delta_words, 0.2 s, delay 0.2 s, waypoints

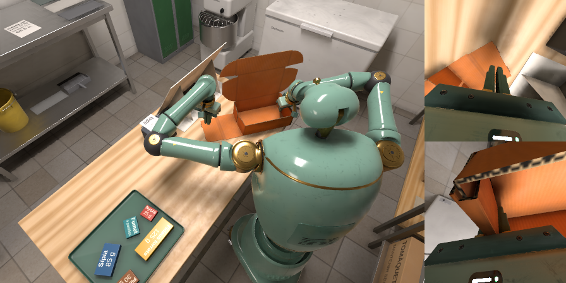R 369 884 853, -6 93 36, -96 4 -27, 13. L -21 807 700, 1 100 1, -89 1 46, 4. Base. Camera 911, 0 81 59, 100 0 0

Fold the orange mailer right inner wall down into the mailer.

R left 1 down 7 away 3 tipaway 0 close 3 L left 15 down 24 near 2 ccw 18 close 3 B500500500
